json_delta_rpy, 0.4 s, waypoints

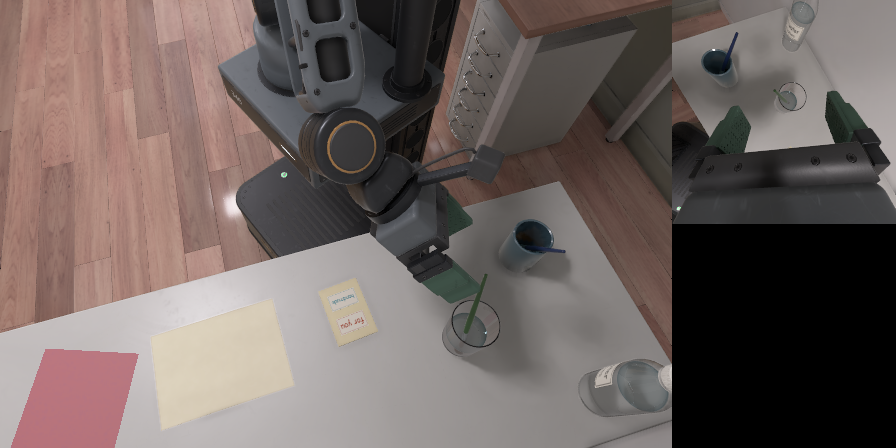R 170 476 196, -31 70 -64, 69 63 36, 94. Camera 382 551 656, -25 -37 -89, -78 63 -4

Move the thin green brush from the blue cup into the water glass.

{"done": true}
